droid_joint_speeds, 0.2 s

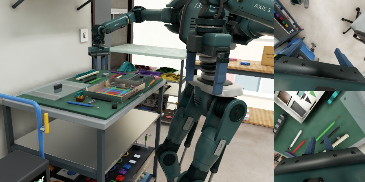R joints 90 71 -107 97 -91 73 -77, 431 -409 931, -1 1 -100, 98 21 -1, 28. L joints 19 86 -4 105 90 -105 16, 360 478 1089, 0 0 -100, 0 100 0, 110. Torso joints 457. Base. Camera 725 993 1251, -34 -89 -30, -94 34 4

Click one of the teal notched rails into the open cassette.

[-0.11, 0.03, 0.12, -0.83, 0.18, 0.00, 0.63, 0.76, -0.01, 0.01, 0.01, 0.00, 0.01, 0.01, 0.00, 0.00, 0.000, 0.000, 0.000, 0.00]
